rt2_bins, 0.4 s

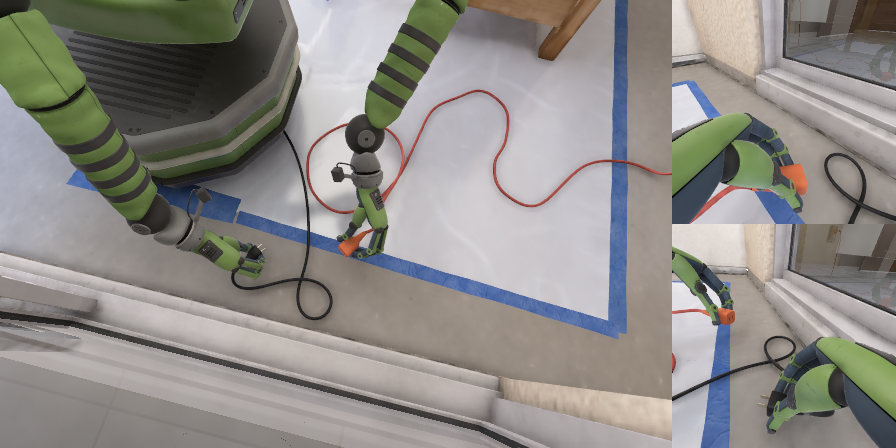R 410 319 54, -32 26 -91, 61 80 2, 27, tips 15 24 148, 23 65 144, 6 66 145. L 343 537 92, 43 -30 -85, -51 -86 5, 34, tips 16 -21 148, 24 -69 144, 6 -70 145. Camera 592 535 882, -34 -4 -94, -23 97 4

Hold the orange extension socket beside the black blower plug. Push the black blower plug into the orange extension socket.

0 133 128 130 131 128 118 229 128 128 128 128 128 128 128 128 128 127 56 117 127 130 117 214 128 128 128 128 128 128 128 128 128
